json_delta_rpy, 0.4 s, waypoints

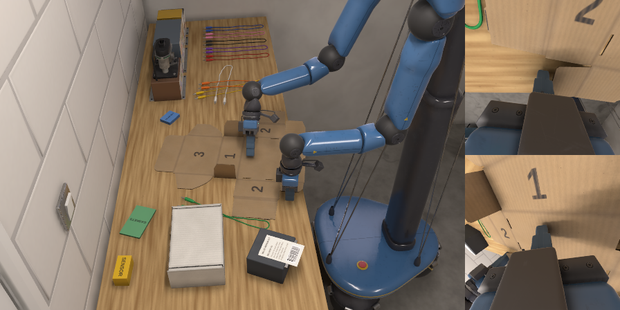R 549 33 881, 10 51 -85, -18 -83 -52, 0. L 440 266 880, 0 0 -100, -21 -98 0, 0. Base. Camera 650 1352 2056, -2 -75 -67, -100 7 -5

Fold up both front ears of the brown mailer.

{"right": {"position": {"x": -22.3, "y": 4.9, "z": -0.3}, "rotation": {"roll": 0.2, "pitch": -0.4, "yaw": 0.0}}, "left": {"position": {"x": -0.5, "y": -0.9, "z": 0.6}, "rotation": {"roll": 0.2, "pitch": -0.1, "yaw": 0.0}}}
